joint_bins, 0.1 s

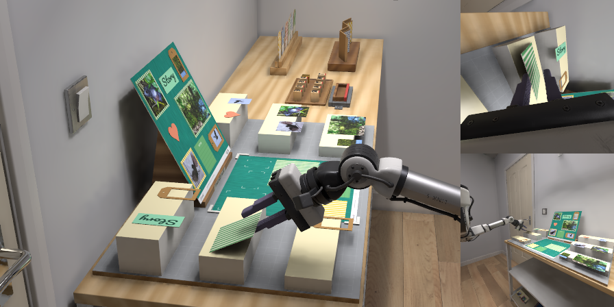R joints -75 69 74 93 114 49 87, 893 245 119, 83 -14 -54, 53 -10 84, 24. Torso joints 612. Base. Camera 870 1349 746, 5 -91 -41, -100 -4 -3

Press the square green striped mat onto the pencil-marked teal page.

128 128 128 128 128 127 128 1 128 128 128 128
